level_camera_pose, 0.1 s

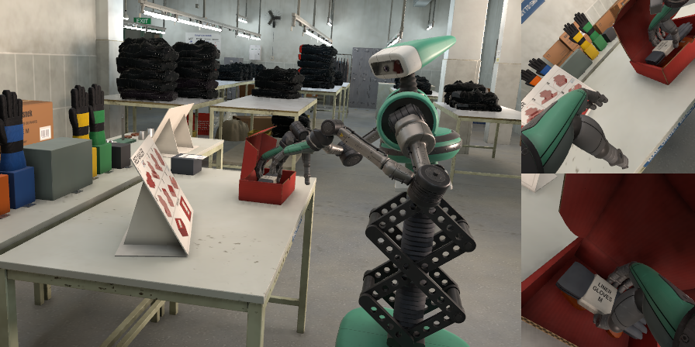R 55 454 2002, -1 100 0, -98 -1 21, 54, tips 16 11 124, 20 80 125, 4 79 125, -13 79 121, -27 82 109. L 118 364 1660, -15 98 9, 85 17 -50, 96, tips 15 12 123, 21 -106 124, 4 -106 125, -13 -107 122, -28 -104 102. Base. Camera 1305, 1 21 98, 100 -5 0
R514613751499600500402499521054t500500500i500500500m500500500r500500500l500500500 L529591665485598509585517450096t500500500i500500500m500500500r500500500l500500500 B500500500

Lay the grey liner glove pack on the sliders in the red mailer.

R513619751499600500402499521039t499518498i500491499m500492498r500498499l500499500 L530591665m500501500
